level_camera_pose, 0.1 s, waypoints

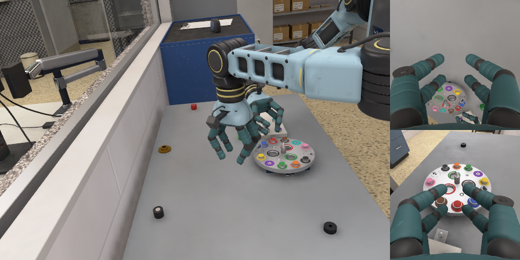R 185 460 859, 22 39 -89, -97 0 -23, 21, tips 19 -18 131, 19 19 131, -19 19 131, -19 -20 132. L 47 387 612, 0 100 -1, -83 0 56, 30, tips 18 23 131, 19 -23 131, -19 -22 131, -19 23 131. Base. Camera 531, -5 46 89, 99 11 0
R546615465522539411403500477021t500500500i500500500m500500500r500500500 L512597403500600499417500556030t500500500i500500500m500500500r500500500 B500500500

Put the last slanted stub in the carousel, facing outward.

R547617478522539411403500476021m500500499r500499499
